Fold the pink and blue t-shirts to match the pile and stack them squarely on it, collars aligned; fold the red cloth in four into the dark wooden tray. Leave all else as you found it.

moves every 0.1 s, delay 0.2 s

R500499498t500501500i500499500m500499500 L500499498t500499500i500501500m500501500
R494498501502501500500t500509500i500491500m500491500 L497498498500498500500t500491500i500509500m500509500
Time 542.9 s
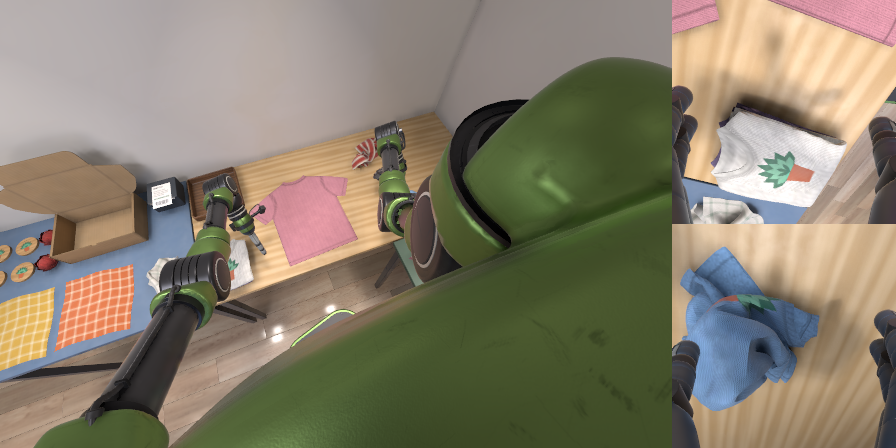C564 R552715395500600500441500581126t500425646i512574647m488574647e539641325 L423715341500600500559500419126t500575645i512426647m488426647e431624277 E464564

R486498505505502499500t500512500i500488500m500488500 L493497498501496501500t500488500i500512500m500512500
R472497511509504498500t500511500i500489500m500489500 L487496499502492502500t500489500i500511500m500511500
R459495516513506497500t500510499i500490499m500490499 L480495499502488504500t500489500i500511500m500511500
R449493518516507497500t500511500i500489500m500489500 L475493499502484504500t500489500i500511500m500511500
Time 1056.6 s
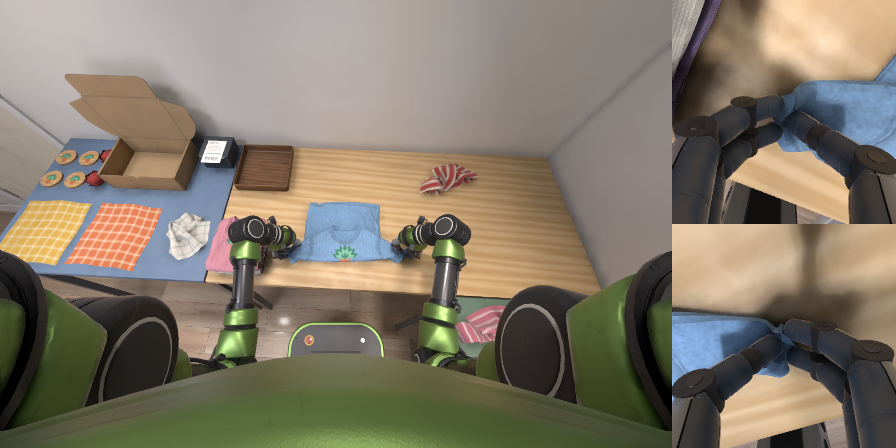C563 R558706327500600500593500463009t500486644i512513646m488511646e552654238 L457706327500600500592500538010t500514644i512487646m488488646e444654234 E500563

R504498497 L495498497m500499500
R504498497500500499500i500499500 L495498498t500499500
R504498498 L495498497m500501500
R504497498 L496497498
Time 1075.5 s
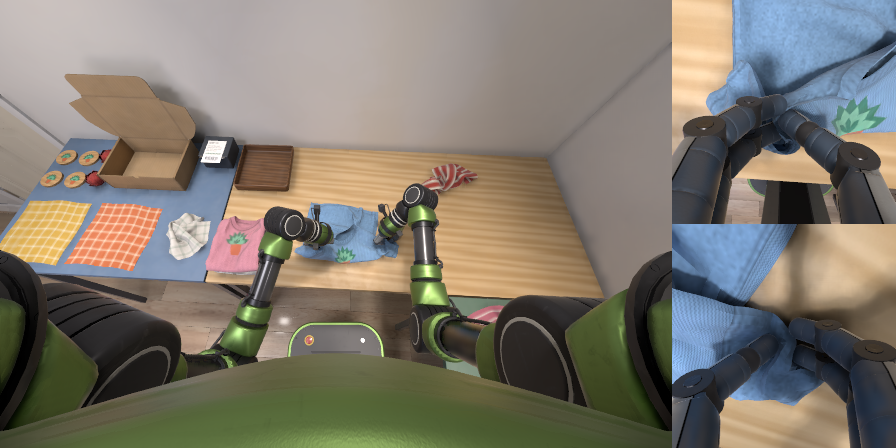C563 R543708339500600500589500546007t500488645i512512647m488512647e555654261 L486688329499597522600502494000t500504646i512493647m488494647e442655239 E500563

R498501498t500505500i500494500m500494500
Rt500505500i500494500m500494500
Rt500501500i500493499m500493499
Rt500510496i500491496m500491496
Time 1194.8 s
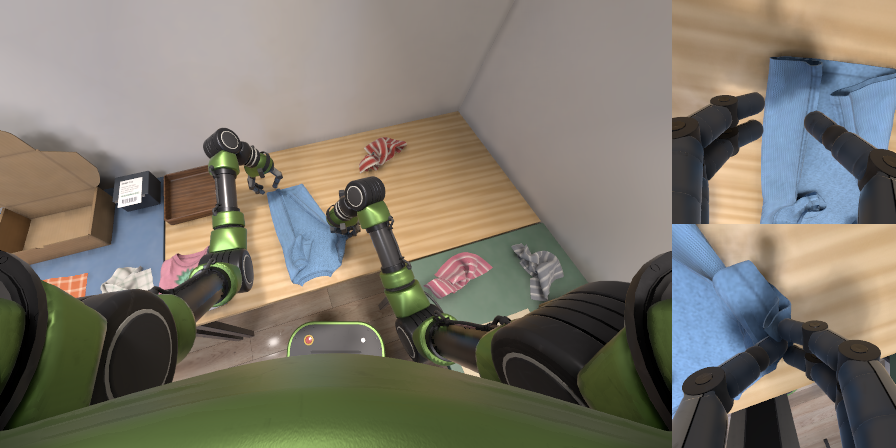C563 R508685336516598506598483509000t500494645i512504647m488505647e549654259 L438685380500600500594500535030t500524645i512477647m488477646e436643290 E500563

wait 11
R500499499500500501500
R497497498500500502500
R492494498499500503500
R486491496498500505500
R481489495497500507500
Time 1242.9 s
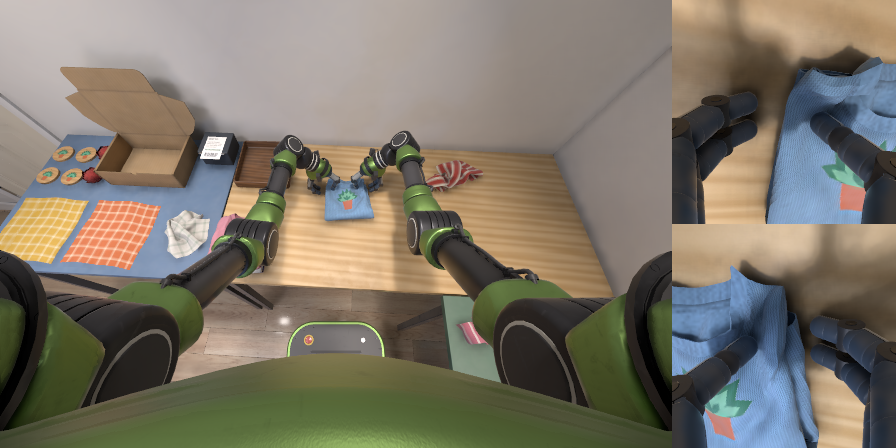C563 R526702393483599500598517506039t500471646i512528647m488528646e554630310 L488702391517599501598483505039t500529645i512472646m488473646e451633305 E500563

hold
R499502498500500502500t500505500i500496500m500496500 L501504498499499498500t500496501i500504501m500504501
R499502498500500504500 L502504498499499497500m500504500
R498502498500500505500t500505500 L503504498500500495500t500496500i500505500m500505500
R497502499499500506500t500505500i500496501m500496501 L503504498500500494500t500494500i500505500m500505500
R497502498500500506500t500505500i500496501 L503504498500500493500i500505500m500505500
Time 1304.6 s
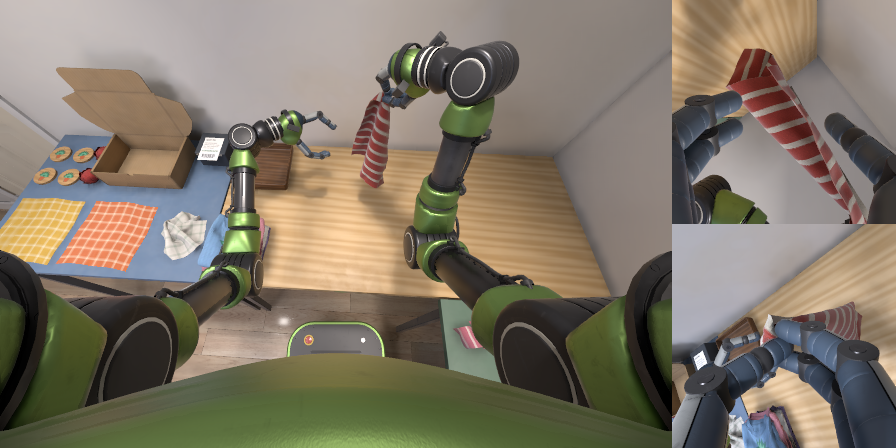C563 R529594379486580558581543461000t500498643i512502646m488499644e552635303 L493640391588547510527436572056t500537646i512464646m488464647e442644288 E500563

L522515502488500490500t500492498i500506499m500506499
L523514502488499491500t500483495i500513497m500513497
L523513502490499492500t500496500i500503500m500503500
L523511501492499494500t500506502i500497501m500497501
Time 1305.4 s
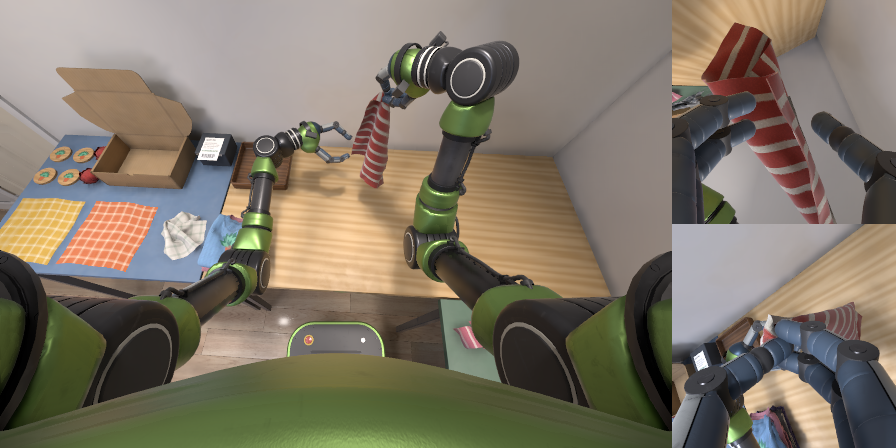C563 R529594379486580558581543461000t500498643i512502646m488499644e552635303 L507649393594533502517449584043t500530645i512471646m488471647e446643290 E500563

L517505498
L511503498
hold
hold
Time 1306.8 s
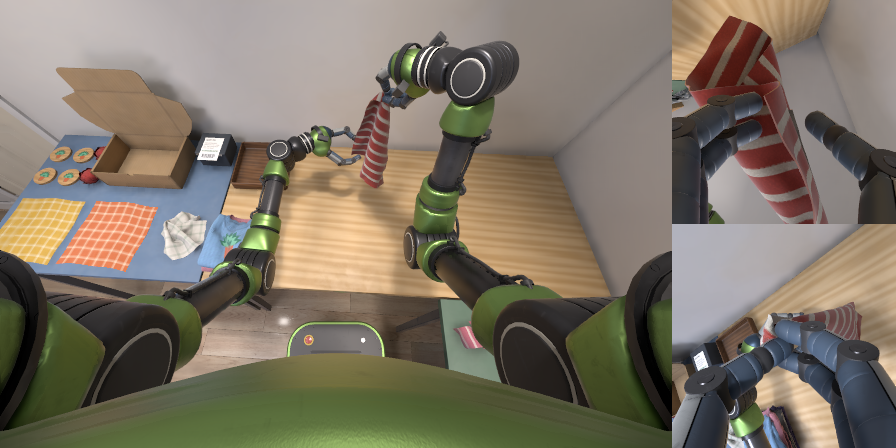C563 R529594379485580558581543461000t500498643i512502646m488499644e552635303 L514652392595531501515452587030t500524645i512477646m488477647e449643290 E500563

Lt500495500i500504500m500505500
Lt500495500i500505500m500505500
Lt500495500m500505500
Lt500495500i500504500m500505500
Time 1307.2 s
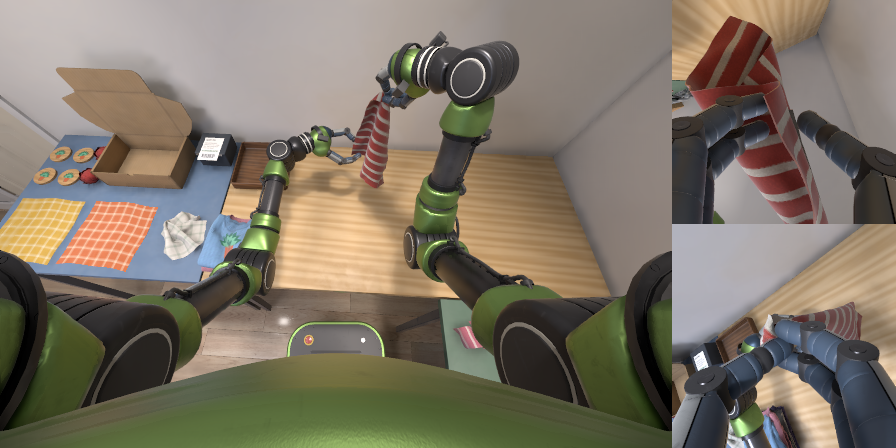C563 R529594379485580558581543461000t500498643i512502646m488499644e552635303 L514652392595531501515452587019t500518645i512481646m488482647e449643290 E500563

Lt500495500i500505500m500505500
Lt500495500m500505500
Lt500495500i500505500m500505500
Lt500495500i500505500m500505500
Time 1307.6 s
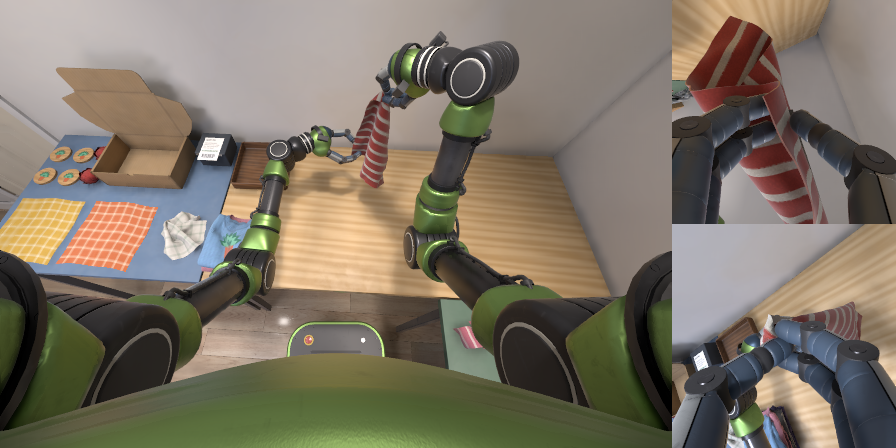C563 R529594379485580558581543461000t500498643i512502646m488499644e552635303 L514652392595531501515452587008t500512645i512486646m488488647e449643290 E500563

Lt500495500i500505500m500505500
Lt500495500i500505500m500505500
Lt500495500i500505500m500506500
Li500506499m500506499
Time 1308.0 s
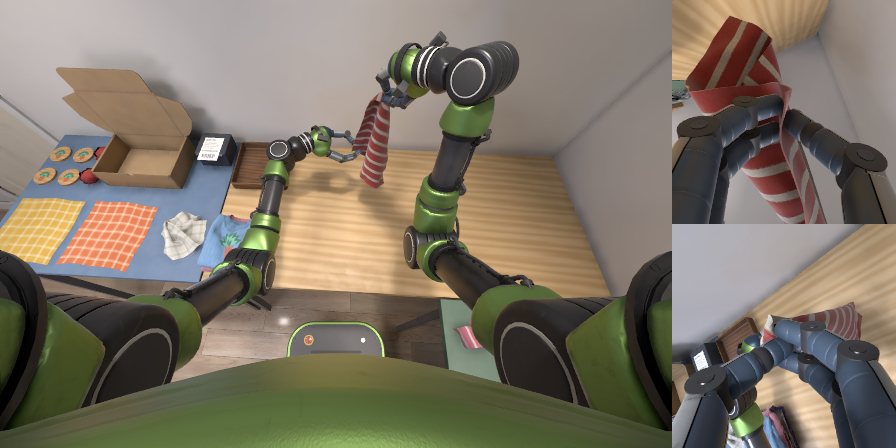C563 R529594379485580558581543461000t500498643i512502646m488499644e552635303 L514652392595531501515452587000t500507646i512492647m488493647e449643290 E500563

Lt500498499i500507499
Lt500491496i500506497m500508496
Lt500480489i500515493m500517492
Lt500470481i500522487m500524486
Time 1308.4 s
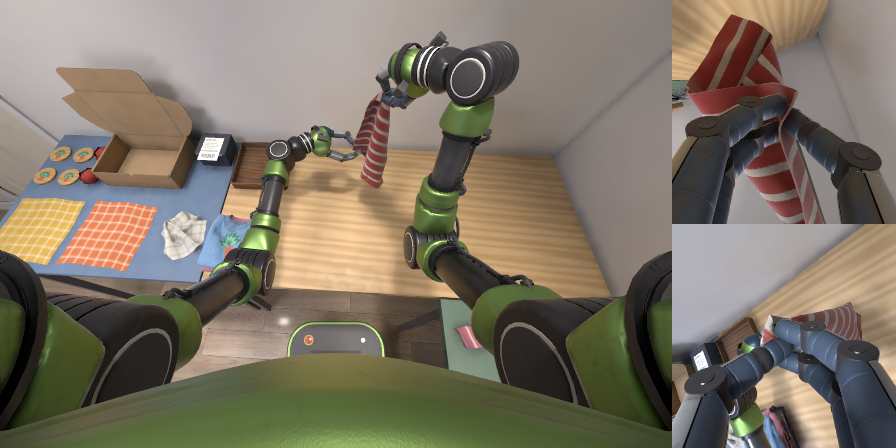C563 R529594379485580558581543461000t500498643i512502646m488499644e552635303 L514652392595531501515452587000t500507647i512494648m488495648e449643290 E500563

Lt500468479i500524486m500526485
hold
hold
Lt500471480
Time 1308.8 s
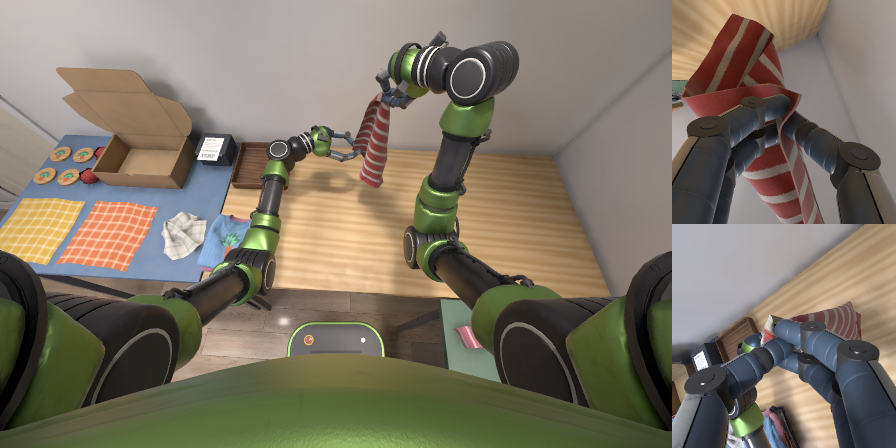C563 R529594379485580558581543461000t500498643i512502646m488499644e552635303 L514652392595531501515452586000t500503646i512496646m488496647e449643290 E500563

hold
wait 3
R503500500 L495497499502501503500
R506501503 L490494500504501506500
R510503506501500500500 L482489501508501510500
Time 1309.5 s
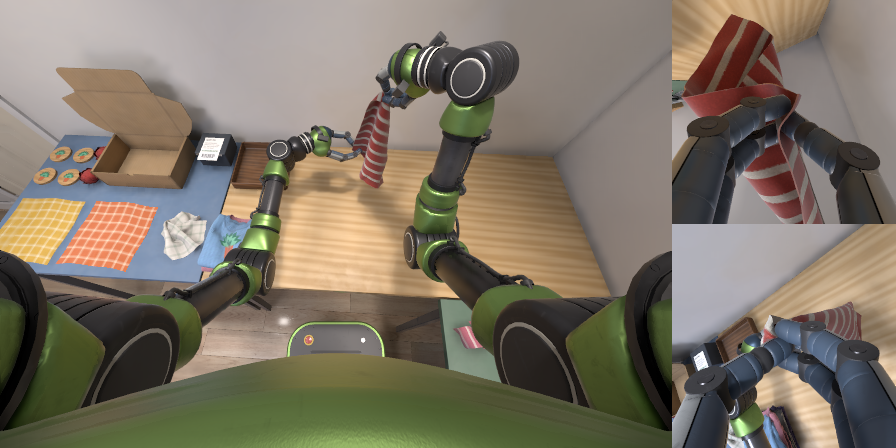C563 R529594379485580558581543461000t500498643i512502646m488499644e552635303 L514652392595531501515452586000t500503645i512496646m488496647e449643290 E500563

R513505508 L477486501511501512500
R515507510501499500500 L474484502513502514500
R515507510 L474483501513502516500
R513508510501499500500 L476482502513502516500
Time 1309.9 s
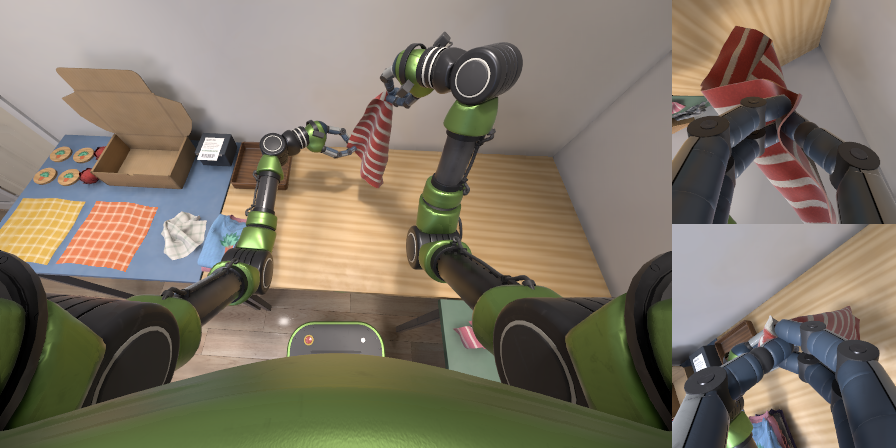C563 R532595381485580559581544461000t500498643i512502646m488499644e554635303 L509649393591541503521447582000t500503645i512497646m488496647e448643290 E500563

R513508510 L477482502513502516500
R511509510 L479482502513502516500
R510508509501500501500 L479482502514502516500
R509509509501499501500 L481481502514502516500
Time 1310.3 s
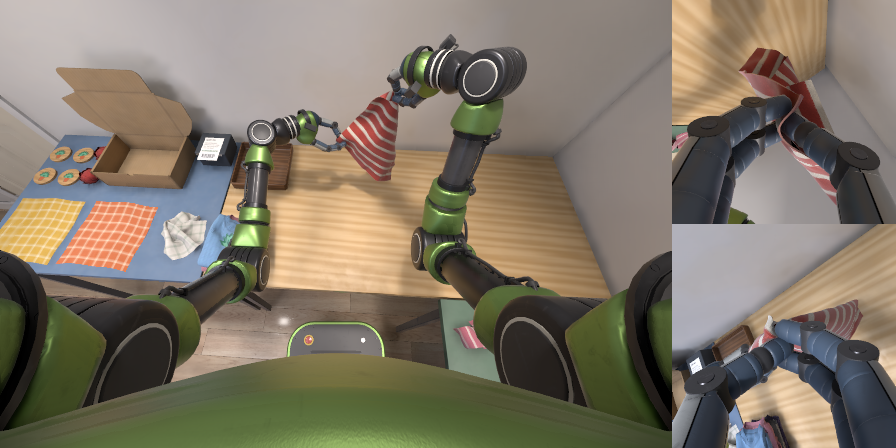C563 R536598385485579559581544462000t500498643i512502646m488499644e557636302 L501644394583556508533440573000t500503645i512497646m488496647e446642292 E500563

R508509508 L482481502514501516500
R507510508501499501500 L484480502514501516500
R507511508500499501500 L484481502514501517500
R506511508 L485481501513501517500
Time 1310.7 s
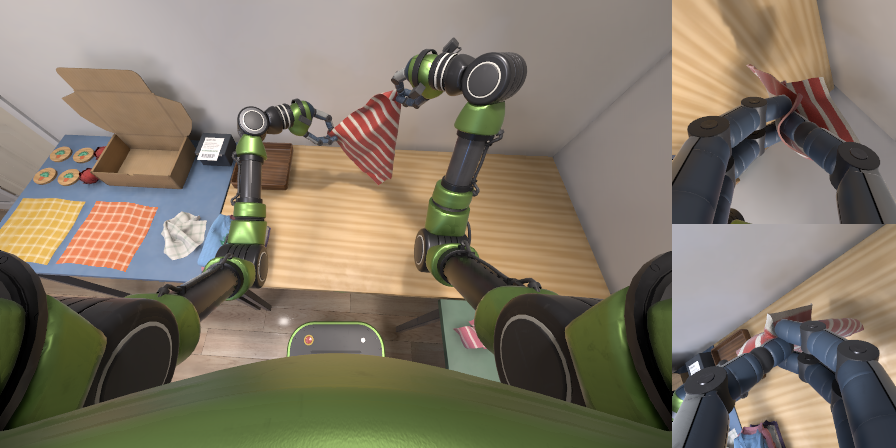C563 R539601388484579559581545463000t500498643i512502646m488499644e559637301 L495638395572568517545437563000t500503645i512497646m488496647e445641293 E500563

R504511509500499501500 L486480501513501516500
R502512508500499501500 L488480502513500516500
R501512508 L488479502514500516500
R500513508500500501500 L489479502514499516500m500526485
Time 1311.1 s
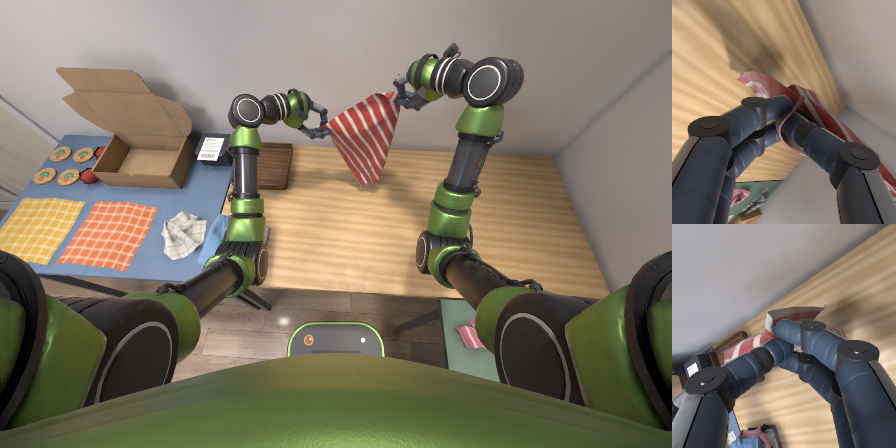C563 R541605392482579559581546464000t500499643i512502646m488499644e560637300 L489633396559576527557438553000t500503645i512497646m488496648e445641295 E500563

R499513508500500501500 L490478501513498517500
R498514508 L491478501513498517500
R498514509499499501500 L491478501513498517500
R498514509 L492478502513498516500
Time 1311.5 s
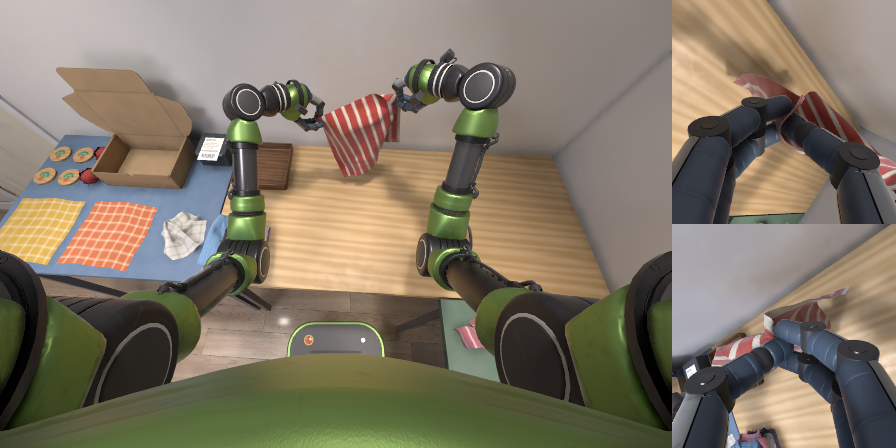C563 R541609395481579559581547464000t500499643i512502646m488499644e560638298 L486626398544581539568442545000t500503645i512497646m488496648e446640296 E500563

R498514509 L493478502513498516500
R498512508 L494480502511498514500
R499510506 L496484501509498511500
L497490500
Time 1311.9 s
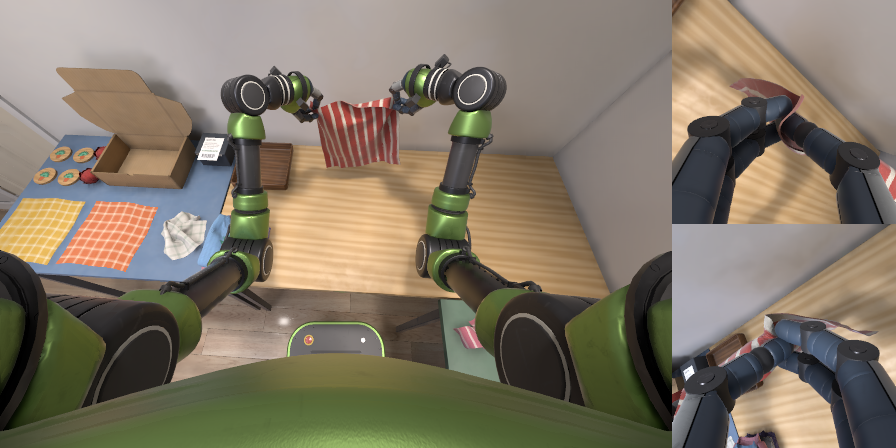C563 R540614398480579558581547464000t500499643i512502646m488499644e560639298 L483620399528581552577449539000t500503645i512497646m488496648e448639297 E500563

R499502501500500501500 L498494499503499503500
hold
hold
hold
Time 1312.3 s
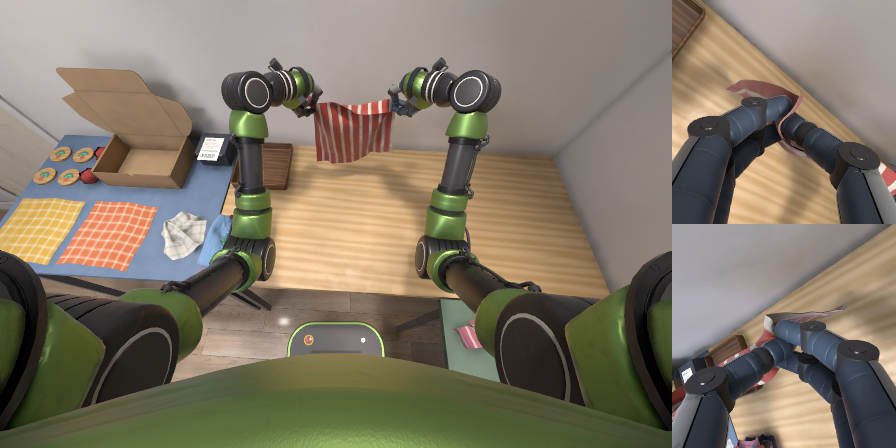C563 R540616399480579558580547464000t500499643i512502646m488499644e559639297 L482616399521579557580452537000t500503645i512497646m488496648e449639297 E500563

L500500499
hold
hold
L500500499
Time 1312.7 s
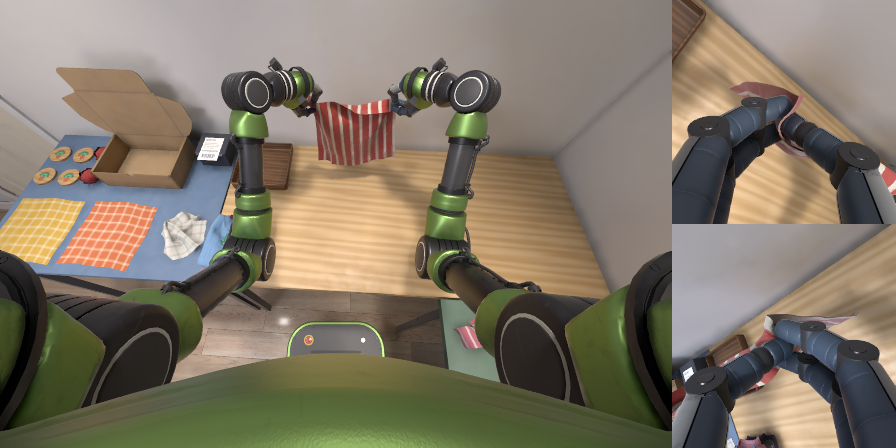C563 R540616399479579558580547464000t500499643i512502646m488499644e559639297 L482616399521579557580452537000t500503645i512497646m488496648e449639297 E500563

hold
L500500499
hold
hold
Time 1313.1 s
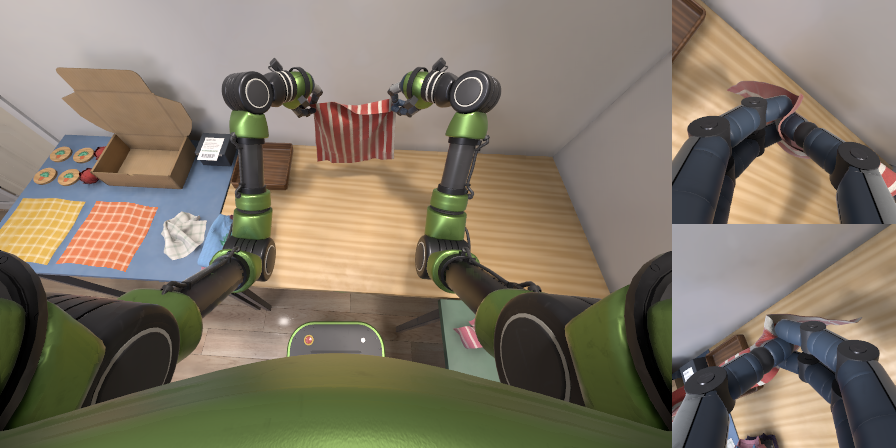C563 R540616399479579558580547464000t500499643i512502646m488499644e559639297 L482617399521579557580452537000t500503645i512497646m488496648e449639297 E500563

hold
hold
hold
hold
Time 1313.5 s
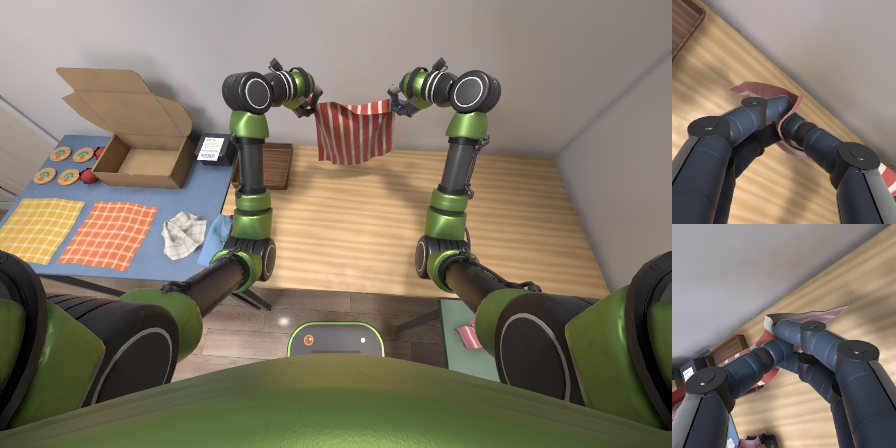C563 R540616399479579558580547464000t500499643i512502646m488499644e559639297 L482617399521579557580452537000t500503645i512497646m488496648e449639297 E500563

hold
hold
hold
hold
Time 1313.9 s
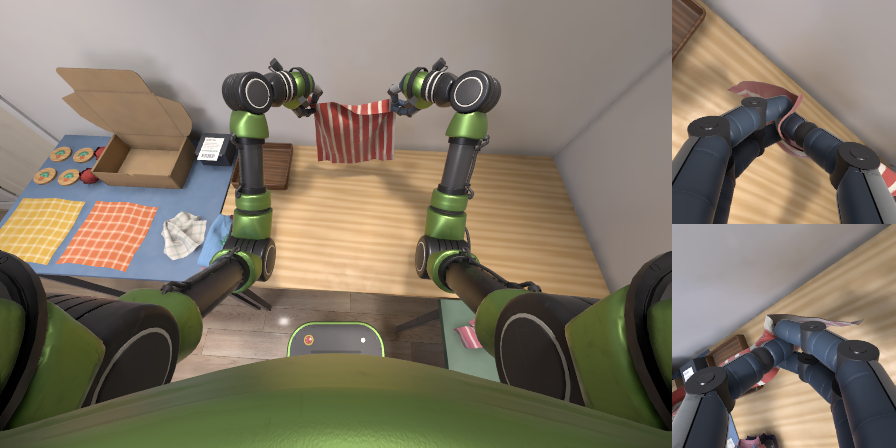C563 R540616399479579558580547464000t500499643i512502646m488499644e560639297 L482617399521579557580452537000t500503645i512497646m488496648e449639297 E500563

R499500493500501499500 L498500497500502500500
R497502486500502498500 L497501495500503500500
R495504476500504497500 L494504493500506500500
R493506469500506496500 L492505491500507500500
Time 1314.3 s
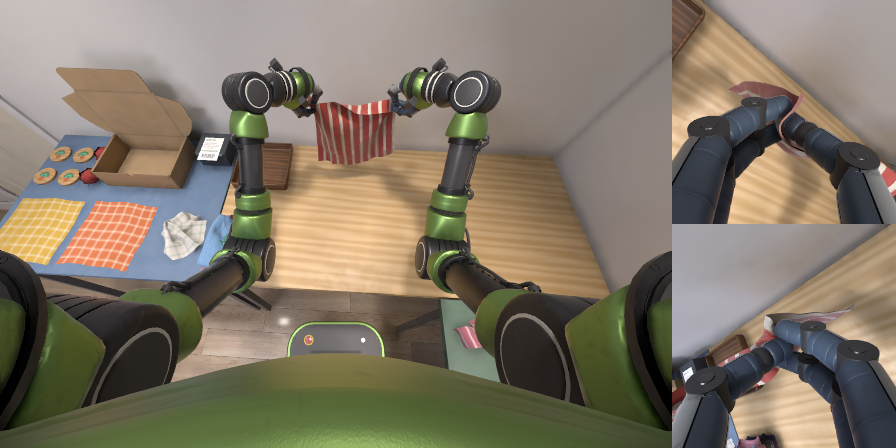C563 R540616399480579558580547463000t500499643i512502646m488499644e559639297 L482617399522579557580452536000t500503645i512497646m488496648e449639297 E500563

R491506465500507495500 L490506489499509500500
R490507463500508495500 L490507489499509500500
R489508464500508495500 L491507489499510500500
R489509464499508495500 L492508489499510500500
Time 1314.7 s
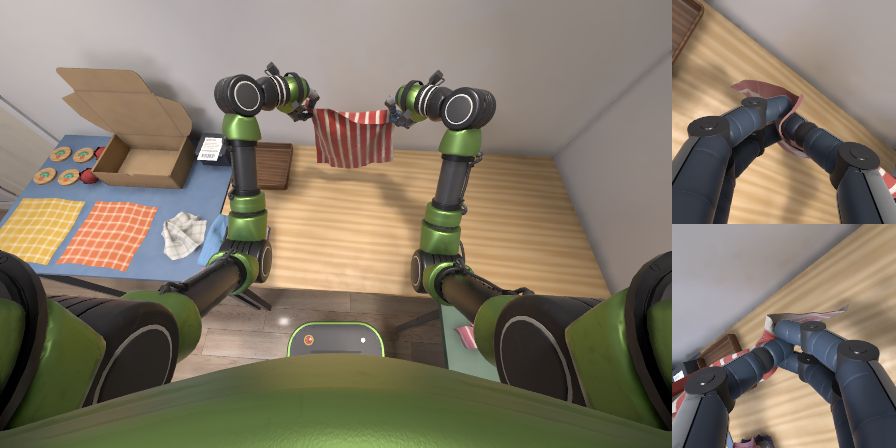C563 R538618390487580559580544459000t500499643i512502646m488499644e557643291 L479619397526580555583453530000t500503645i512497646m488496648e447640296 E500563

R489509465499508495500 L492508490499510500500
R488509465499507494500 L492509490499509500500
R488509465499507495500 L492509490499509500500
R487509465499507495500 L492509490498509500500
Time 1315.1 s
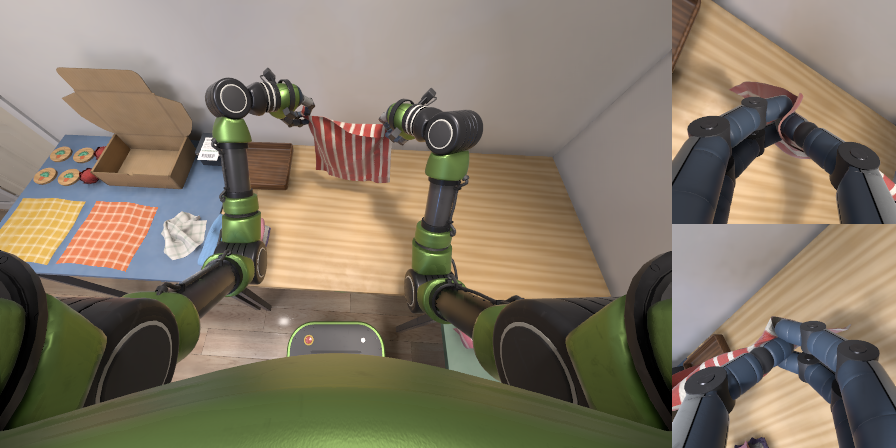C563 R535621378497581559578539451000t500498643i512502646m488499644e553648281 L477621394532580551586453521000t500502645i512497646m488496648e444640295 E500563

R486510466498507496500 L492510490498509501500
R485511466498507496500 L492510490498509501500
R485511467497507495500 L493511490498509501500
R484511467497507495500 L494511491498509500500
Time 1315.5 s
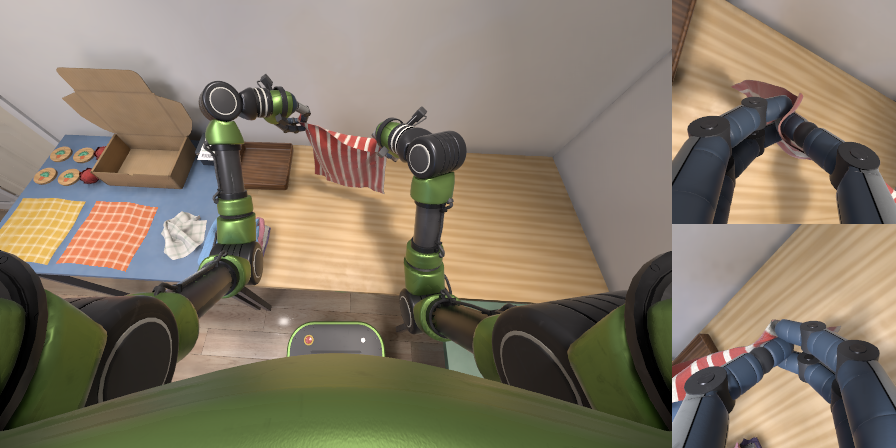C563 R531625368505581558576534445000t500498643i512502646m488499644e551651272 L475625391536581546587454514000t500502645i512497646m488496648e442641295 E500563

R483512467497507495500 L494512491498509500500
R483512468497507496500 L494512491498509500500
R485510473498506497500 L495510492498508501500
R489508479499505497500 L496508494499506501500
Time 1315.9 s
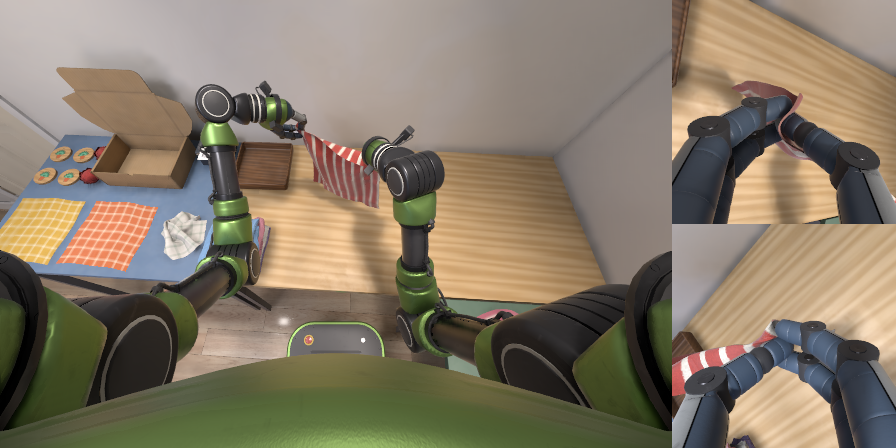C563 R526629357514583555573528438000t500498643i512502646m488499644e549653264 L473629388540582541589454506000t500502645i512497646m488496648e440641294 E500563

R493505487499503498500 L498505496
hold
R499500497 L500500498
hold
